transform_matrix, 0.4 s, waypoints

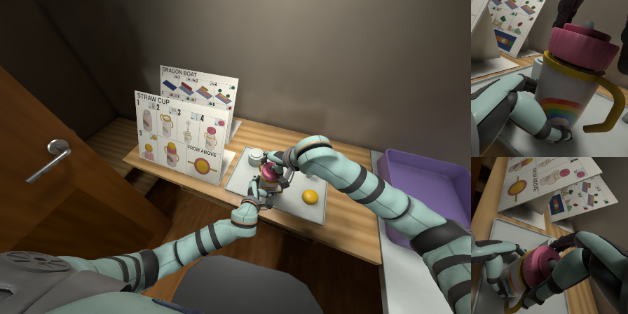R 457 -17 137, 0 -1 -100, 72 69 -1, 81, tips 13 -9 104, 18 87 105, 4 88 105. L 458 -16 35, 56 -67 -49, -77 -64 0, 64, tips 13 -2 105, 18 -79 106, 4 -79 105. Base. Head 14 44. Camera 137 19 599, 60 17 -78, 23 -97 -3
right matrix: -0.692 0.722 0.000 0.457 0.722 0.692 -0.015 -0.017 -0.011 -0.010 -1.000 0.137; gripper: 0.081; thumb: 0.013 -0.009 0.104; index: 0.018 0.087 0.105; middle: 0.004 0.088 0.105
left matrix: 0.313 -0.766 0.561 0.458 -0.377 -0.642 -0.667 -0.016 0.872 -0.003 -0.490 0.035; gripper: 0.064; thumb: 0.013 -0.002 0.105; index: 0.018 -0.079 0.106; middle: 0.004 -0.079 0.105
base: 0.000 0.000 0.000
head: 0.237 0.773

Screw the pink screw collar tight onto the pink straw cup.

right matrix: -0.998 -0.058 -0.002 0.460 -0.058 0.998 -0.001 -0.020 0.002 -0.001 -1.000 0.138; thumb: 0.013 -0.009 0.103; index: 0.018 0.087 0.104; middle: 0.004 0.087 0.105
left matrix: 0.315 -0.766 0.560 0.458 -0.376 -0.642 -0.668 -0.016 0.871 0.000 -0.491 0.034; gripper: 0.049; thumb: 0.015 -0.037 0.099; index: 0.017 -0.054 0.105; middle: 0.004 -0.066 0.104
head: 0.235 0.773
